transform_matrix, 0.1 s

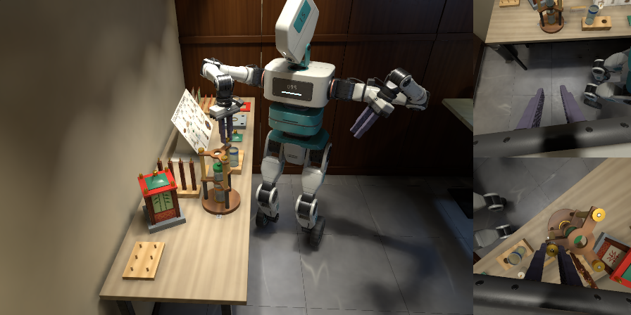R 541 -158 313, 0 0 -100, 92 -38 0, 25. L 361 350 368, 25 -43 -87, -86 -50 0, 36. Base. Camera 1631 458 1060, -73 -38 -56, -45 89 -3
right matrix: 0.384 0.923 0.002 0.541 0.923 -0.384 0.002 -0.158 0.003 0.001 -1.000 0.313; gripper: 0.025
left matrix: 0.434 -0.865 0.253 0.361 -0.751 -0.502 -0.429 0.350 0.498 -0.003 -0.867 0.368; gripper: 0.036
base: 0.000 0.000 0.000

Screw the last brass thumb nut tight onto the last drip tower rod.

right matrix: 0.384 0.923 0.002 0.540 0.923 -0.384 0.002 -0.159 0.003 0.001 -1.000 0.307; gripper: 0.010
